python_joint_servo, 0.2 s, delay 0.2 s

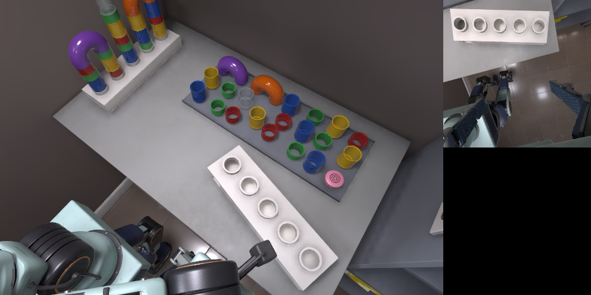R joints -7 -17 -58 119 -15 71 -44, 184 -286 292, 0 0 -100, 0 -100 0, 138. Torso joints 390. Base. Camera 223 -290 827, 32 29 -90, 60 -80 -5
arm.servo_j([-0.130, -0.299, -1.013, 2.075, -0.267, 1.240, -0.774])
arm.gripper.move(0.138)
torso.move(0.390)
base.move(0.000, 0.000, 0.000)

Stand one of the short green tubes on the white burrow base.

arm.servo_j([-0.145, -0.233, -0.860, 2.153, -0.191, 1.132, -0.499])
arm.gripper.move(0.124)
